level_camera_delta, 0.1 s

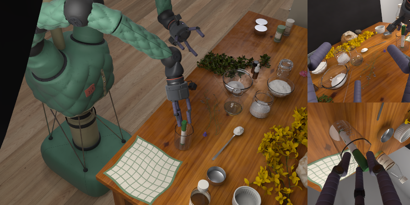R 111 899 767, 20 82 -53, 96 -28 -7, 34. L 176 800 1097, 48 7 -87, -86 -18 -49, 102. Camera 1023, 0 72 69, 100 0 0

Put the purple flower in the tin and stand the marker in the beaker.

L500500500500500500500
